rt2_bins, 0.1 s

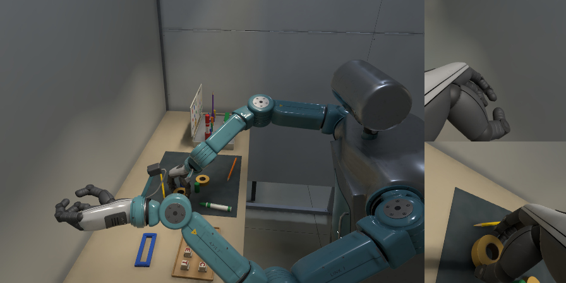R 695 -109 39, 0 0 -100, 86 -51 0, 48, tips 15 12 124, 21 75 125, 4 75 125. L 816 310 357, 90 -43 7, -43 -90 2, 7, tips 18 -31 106, 18 -63 108, 6 -44 74. Base. Camera 457 770 776, 11 -86 -50, -99 -13 -1

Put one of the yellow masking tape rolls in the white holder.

0 119 116 141 128 128 121 166 128 128 128 128 128 128 128 128 128 128 128 128 128 128 128 236 128 128 128 128 128 128 128 128 128 128 128 128
